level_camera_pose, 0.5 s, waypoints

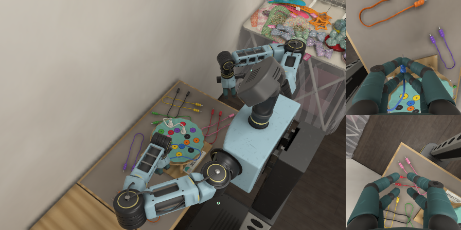R 287 1165 1038, 23 97 -1, -8 0 -100, 13, tips 19 -15 131, 19 15 131, -19 15 131, -19 -15 131. L -56 1213 654, -7 100 7, -64 -10 76, 0, tips 19 3 131, 19 -7 132, -19 -4 132, -19 8 132. Base. Camera 1360, 0 79 61, 100 0 0
R572791509523597499492500400013t500500500i500500500m500500500r500500500 L486803414493600507436490576000t500500500i500500500m500500500r500500500 B500500500

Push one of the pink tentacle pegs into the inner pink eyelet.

R582816502551583523541501409013r500499500 L502791434521591537415498552000t500478486i500534476m500531478r500467479
